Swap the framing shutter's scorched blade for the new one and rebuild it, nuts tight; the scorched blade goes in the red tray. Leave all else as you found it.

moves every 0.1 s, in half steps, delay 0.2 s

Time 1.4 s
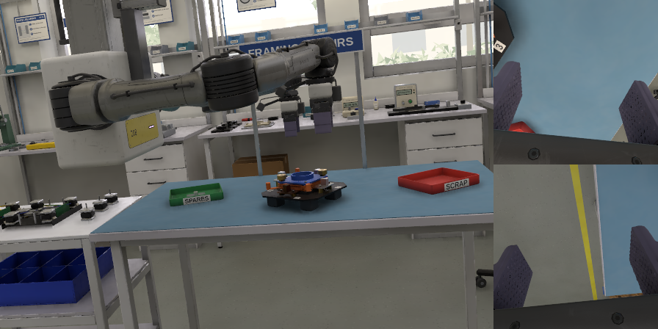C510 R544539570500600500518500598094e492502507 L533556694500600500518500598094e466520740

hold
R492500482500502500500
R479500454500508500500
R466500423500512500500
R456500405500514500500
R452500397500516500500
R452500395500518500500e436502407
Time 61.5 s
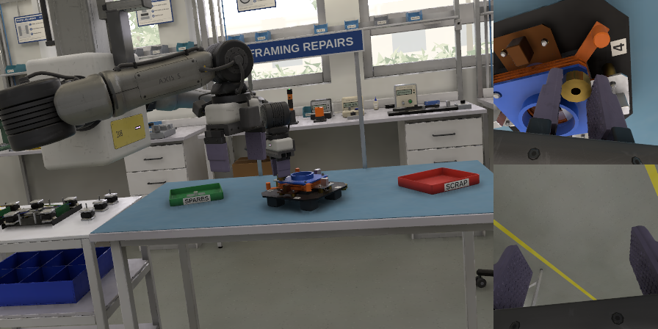C510 R493539482500600500562500578094e418505452 L517578635500600500453500588026e491525712

L500496500500388500500e498506500
L500496500500394500500
L500496500500432500500
L500496500500472500500
hold
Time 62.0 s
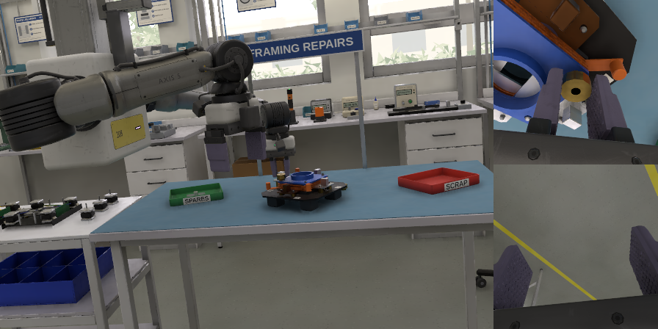C510 R493539482500600500562500578094e418505452 L517578635500600500400500508026e490528712

hold
L500496500500500500510
L500496500500500500508
hold
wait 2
L500500500
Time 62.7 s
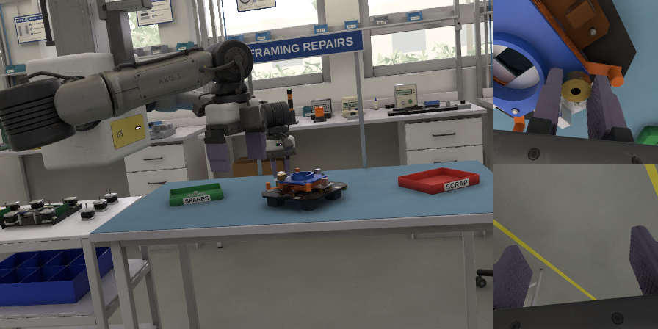C510 R493539482500600500562500578094e418505452 L517578635500600500400500495030e490528712

L500500500500508500500
L500500500500546500500
L500502500500588500500
L500500500500610500500
L500500500500614500500e504484500
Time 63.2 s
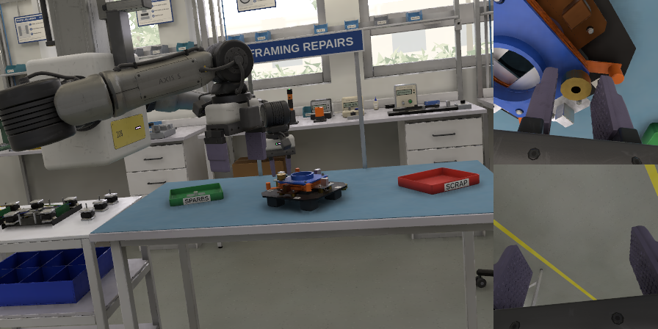C510 R493539482500600500562500578094e418505452 L517578634500600500400500508034e490528712

L500500500500614500500
L500500500500614500500
L500500500500614500500
L500500500500614500500e504486500
L500500500500614500500
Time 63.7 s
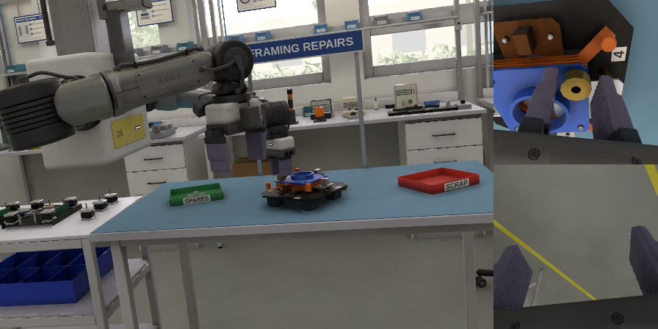C510 R493539482500600500562500578094e418505452 L517578634500600500454500589034e491525712

L500500500500614500500
L500502500500614500500
L500502500500614500500e504482500
L500500500500614500500
L500498500500614500500
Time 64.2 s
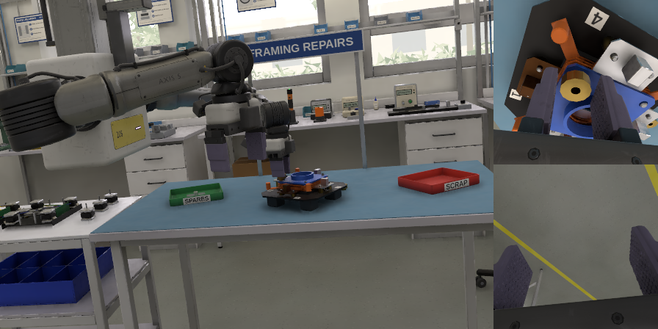C510 R493539482500600500562500578094e418505452 L517578634500600500552500585034e492522712

L500500500500614500500
L500502500500614500500
L500500500500614500500
L500500500500614500500e504486498
L500500500500614500500
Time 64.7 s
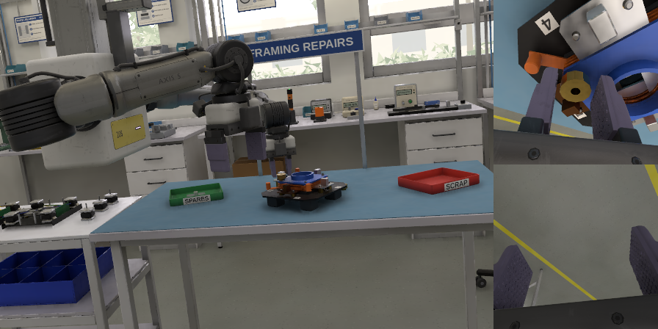C510 R493539482500600500562500578094e418505452 L517578634500600500600500499034e492520711

L500500500500614500500
L500500500500612500500
L500500500498614500500e502488498
L500500500498614500500
L500500500500614498500
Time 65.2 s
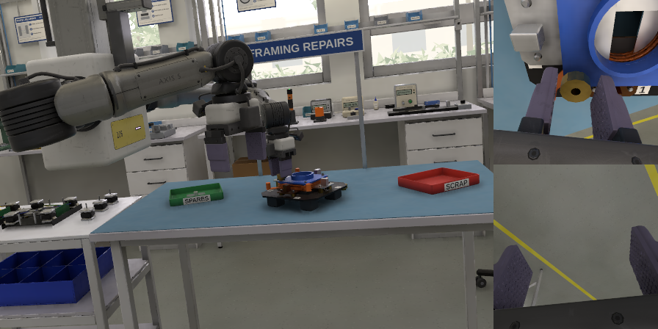C510 R493539482500600500562500578094e418505452 L517578634500600500551501414034e493517711

L500500500500614498500
L500500500500612500500e502488500
L500500500500612500500
L500500500500608500500
L500500500500570500500
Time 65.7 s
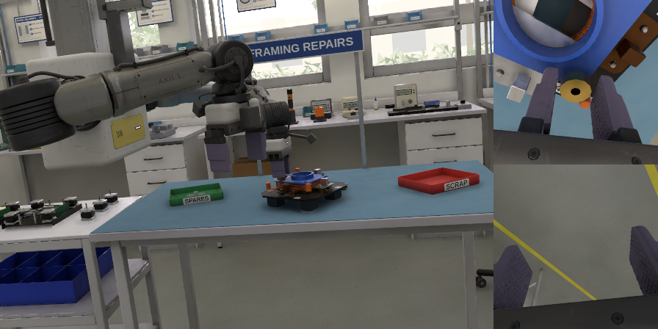C510 R493539482500600500562500578094e418505452 L517578634500600500453500412034e493514711

hold
hold
hold
L500500500500500500466
hold
hold
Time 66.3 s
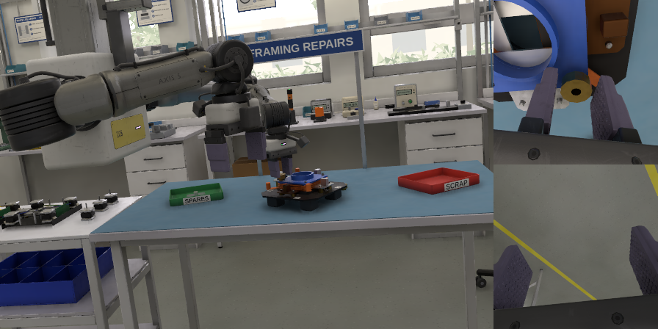C510 R493539482500600500562500578094e418505452 L517578635500600500416500446034e494514711

hold
hold
L500500500
L500500500500476500500
L500500500500432500500e500500500
L500500500500398500500
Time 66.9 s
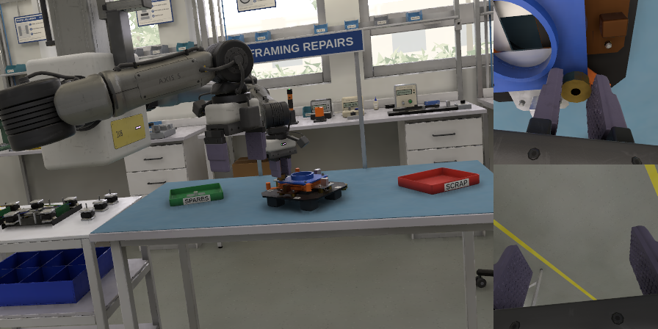C510 R493539482500600500562500578094e418505452 L517578634500600500416500446026e494514711

L500500500500386500500
L500500500500386500500
L500500500500386500500e500506498
L500500500500386500500
L500500500500386500500
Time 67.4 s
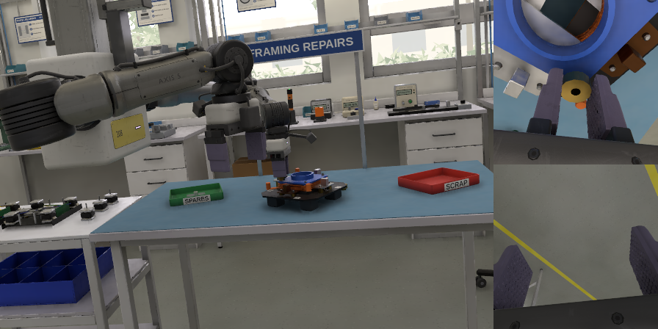C510 R493539482500600500562500578094e418505452 L517578634500600500483500402026e493515711

L500500500500386502500
L500500500500386502500e498508502
L500498500500386500500
L500498500500386500500
L500498500500386500500
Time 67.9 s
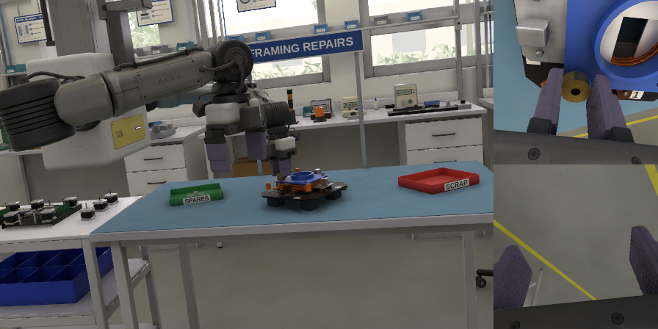C510 R493539482500600500562500578094e418505452 L517578634500600500575500434026e493518711

L500498500500386502500e500504498
L500498500500386502500
L500498500500386500500
L500498500500386500500
L500498500500386502500
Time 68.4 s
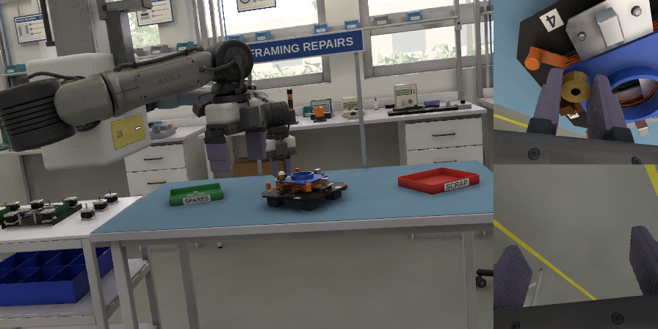C510 R493539482500600500562500578094e418505452 L517578634500600500595500530026e492520712

L500498500500386502500e498508500
L500498500500386500500
L500498500500386500500
L500498500500386500500e498506502
L500498500500386500500
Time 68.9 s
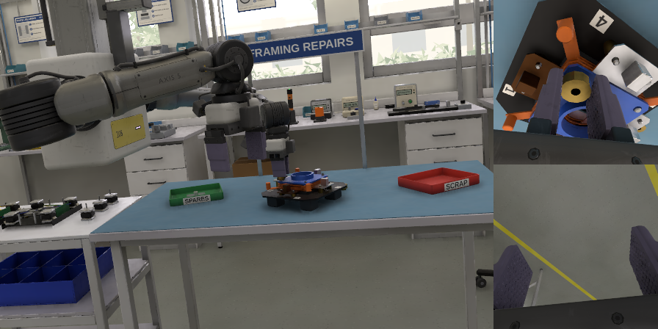C510 R493539482500600500562500578094e418505452 L517578634500600500523500597026e491523712

L500498500500386500500
L500498500500386500500
L500496500500386500500e498508500
L500496500500386500500
L500496500500386500500
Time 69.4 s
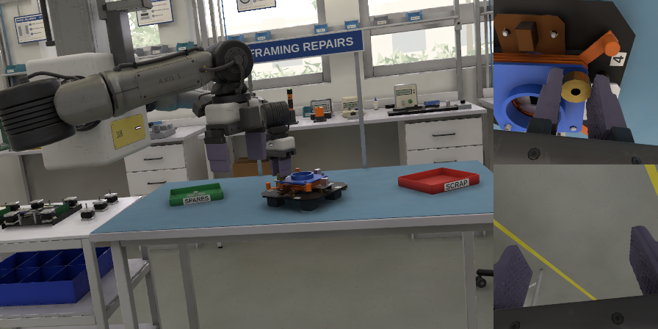C510 R493539482500600500562500578094e418505452 L517578634500600500428500570026e491526712

L500496500500412500500
L500496500500454500500
hold
hold
hold
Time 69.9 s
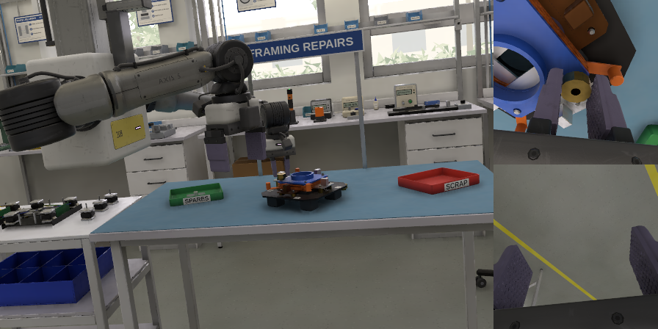C510 R493539482500600500562500578094e418505452 L517578634500600500400500496026e490529711

L500496500500500500510
L500496500500500500508
hold
hold
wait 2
L500502500500524500500e502492502
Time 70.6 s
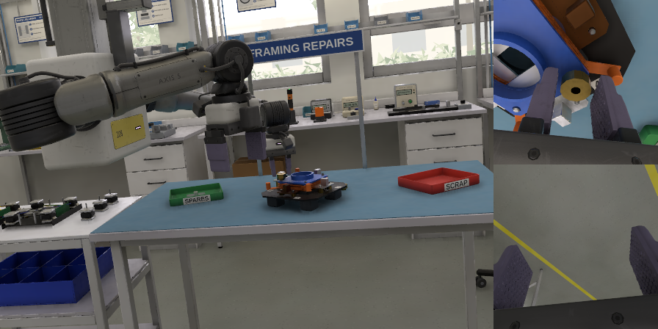C510 R493539482500600500562500578094e418505452 L517577634500600500400500495034e490529711

L500502500500568500500
L500500502500602500500
L500500500500612500500
L500502500500614500500e504484500
L500502500500614500500
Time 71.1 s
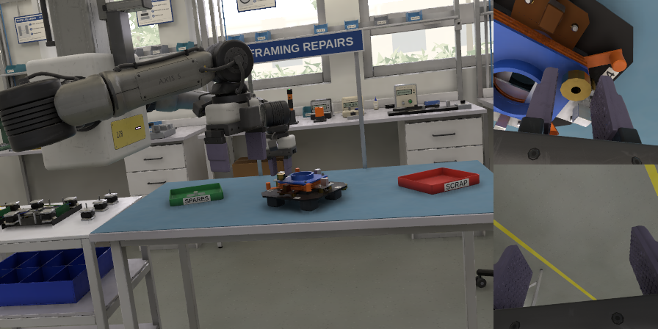C510 R493539482500600500562500578094e418505452 L517577635500600500411500546034e490527712

L500500500500614500500
L500500500500614500500
L500500500500614500500
L500500500500614500500e504482500
L500500500500612500500
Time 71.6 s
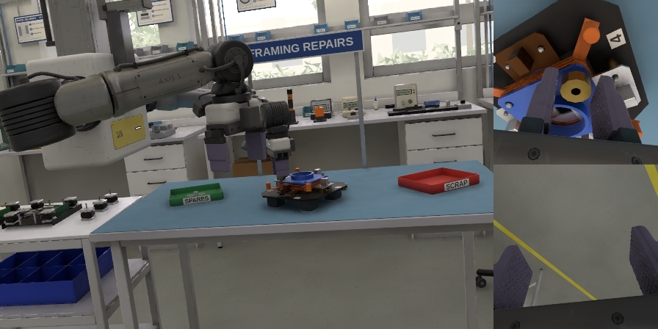C510 R493539482500600500562500578094e418505452 L517578634500600500494500600034e491524712

L500500500500612500500
L500502500500614500500
L500500500500614500500
L500500500500614500500e504486498
L500500500500614500500
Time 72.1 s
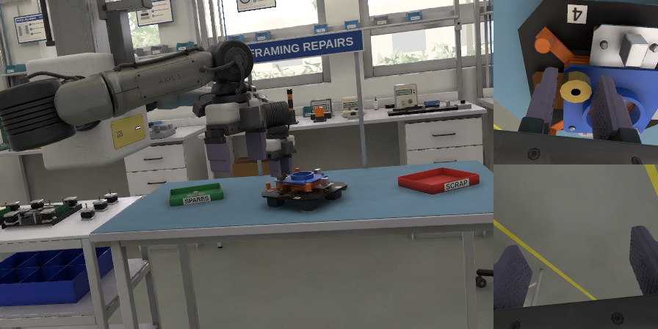C510 R493539482500600500562500578094e418505452 L517578634500600500582500557034e492521712

L500500500500614500500
L500500500500614500500
L500500500500614498500e502488500
L500500500500614498500
L500500500500614500500
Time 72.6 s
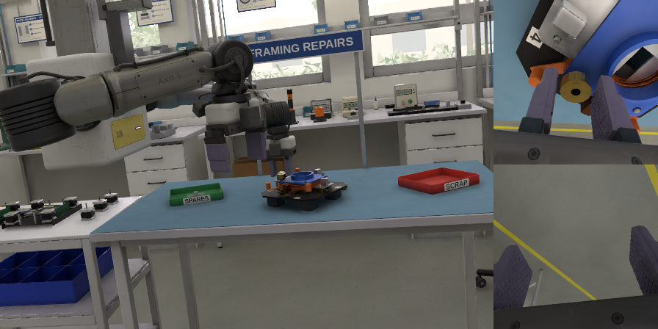C510 R493539482500600500562500578094e418505452 L517578634500600500591500459034e493519711

L500502500500612500500
L500500500500612500500e502488500
L500500500500614500500
L500500500500616500500
L500502500498614500500e502490498
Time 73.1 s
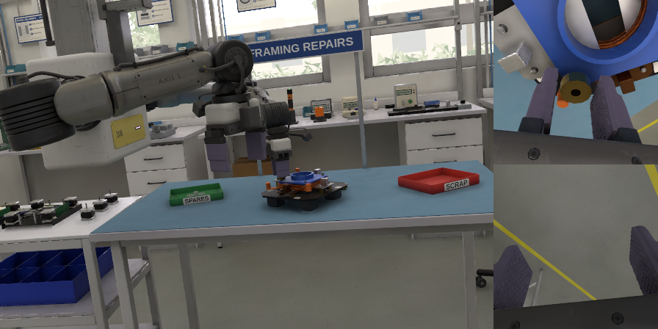C510 R493539482500600500562500578094e418505452 L517578634500600500513500401034e493516711

L500500500498614500500
L500500500500614500500
L500500500500590500500
L500500500500546500500
hold
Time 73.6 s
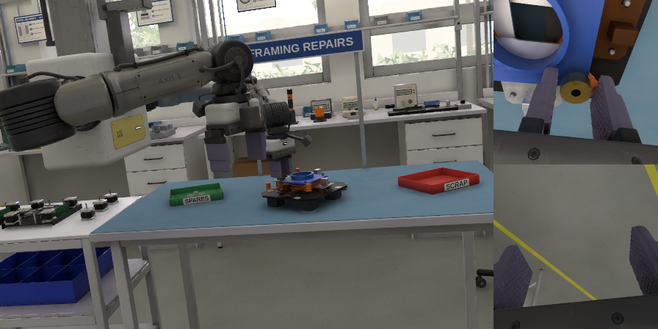C510 R493539482500600500562500578094e418505452 L517578634500600500422500437034e494514711

L500500500
hold
L500500500500500500466
L500500500
hold
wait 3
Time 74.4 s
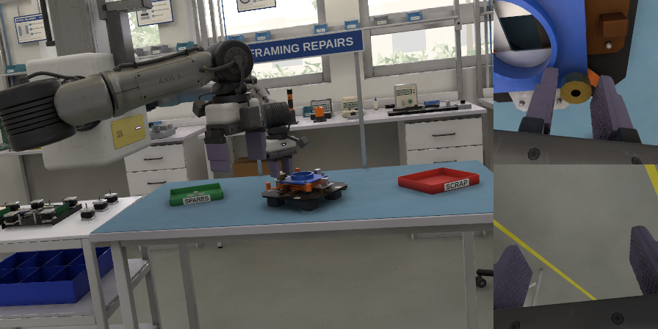C510 R493539482500600500562500578094e418505452 L517578634500600500416500446034e494514711

hold
hold
L500500500500476500500
L500500500500432500500e500500500
L500500500500398500500
L500500500500388500500
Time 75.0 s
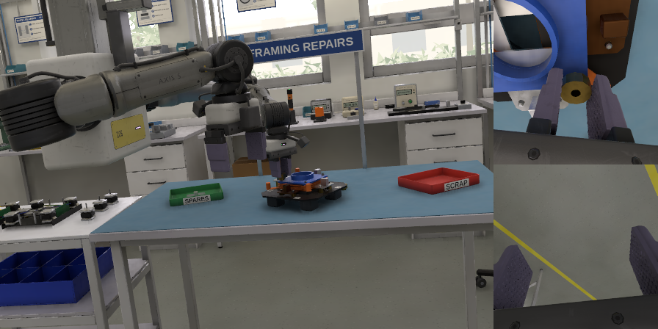C510 R493539482500600500562500578094e418505452 L517578634500600500419500442026e494514711

L500500500500386500500
L500500500500386500500e498506502
L500500500500386502500
L500500500500386502500
L500500500500386500500
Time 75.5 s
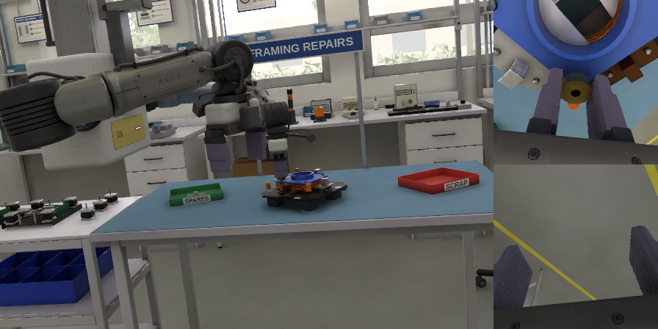C510 R493539482500600500562500578094e418505452 L517578634500600500503500400026e493516711

L500498500500386500500e498506502
L500498500500386502500
L500498500500388502500
L500498500500386500500
L500498500500386502500e498506502
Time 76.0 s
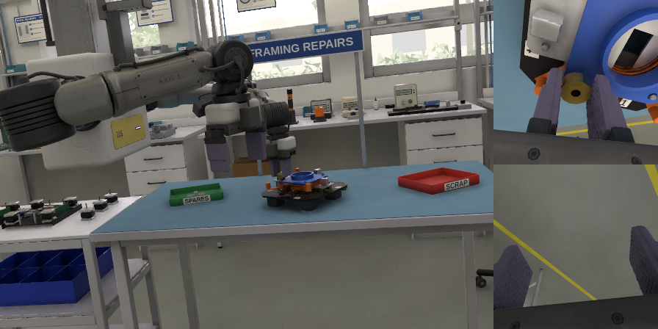C510 R493539482500600500562500578094e418505452 L517578634500600500587500451026e493518711

L500498500500386502500
L500498500500386502500
L500498500500386502500
L500498500500386502500e500504498
L500498500500386502500
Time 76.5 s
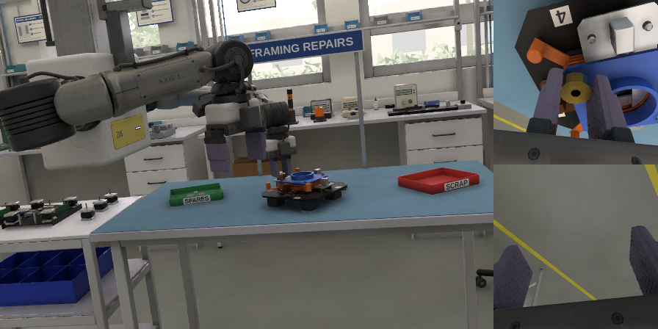C510 R493539482500600500562500578094e418505452 L517578634500600500587500550026e492521712

L500498500500386502500
L500498500500386502500
L500498500500386500500
L500498500500386500500e498504502
L500498500500386500500
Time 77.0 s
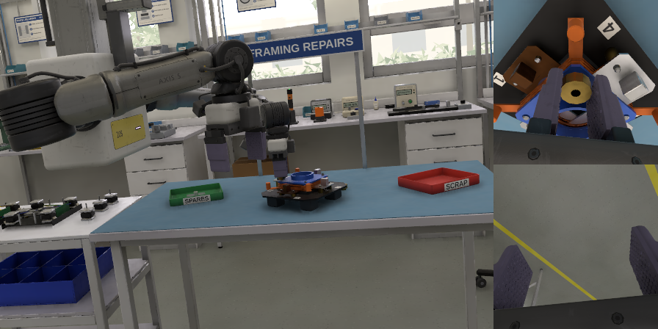C510 R493539482500600500562500578094e418505452 L517578634500600500503500600026e491523712

L500496500500386500500
L500496500500386500500
L500496500500386500500
L500496500500386500500e498508500
L500496500500410500500
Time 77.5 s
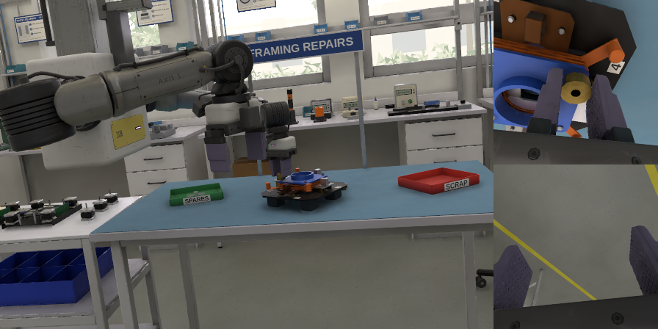C510 R493539482500600500562500578094e418505452 L517578634500600500416500554026e491526712

L500496500500454500500
hold
hold
L500496500500500500510
L500496500500500500508
